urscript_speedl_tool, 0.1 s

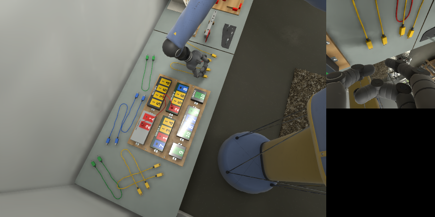R 206 1041 603, 64 77 5, 44 -42 79, 0, tips 0 -24 169, 15 18 178, -15 -26 118. Base. Camera 2005, -5 95 32, 100 5 0

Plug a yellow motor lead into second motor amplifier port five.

speedl(in_tool([0.074, -0.058, 0.111, 0.03, -0.05, 0.07]), a=5)
rq_move(255)
set_thumb([0.000, 0.000, 0.000])
set_index([0.000, 0.000, 0.000])
set_middle([0.000, 0.000, 0.000])
set_base([0.000, 0.000, 0.00])
